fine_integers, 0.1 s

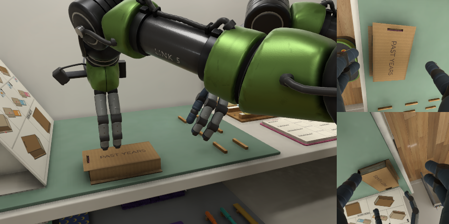R 401 179 115, 7 50 -87, -92 36 13, 100, tips 0 -59 145, 12 58 147, -12 58 147. L 483 345 116, 21 -3 -98, 97 -13 21, 105, tips 0 62 145, 12 -61 146, -12 -61 146. Base. Camera -37 465 300, 85 -43 -29, -46 -89 -2
40071,17943,11522,-15083,22868,5468,9975,0,-5914,14523,1152,5759,14657,-1151,5783,14687,48309,34454,11576,22372,19603,2098,10522,0,6157,14533,1152,-6066,14637,-1151,-6083,14631,0,0,0

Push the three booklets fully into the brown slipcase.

39924,17699,11979,-15092,22884,5483,9956,0,-5921,14517,1151,5762,14647,-1151,5811,14676,48109,34533,12376,22219,19460,2313,10569,0,6150,14525,1151,-6070,14625,-1152,-6089,14620,10,-6,-3
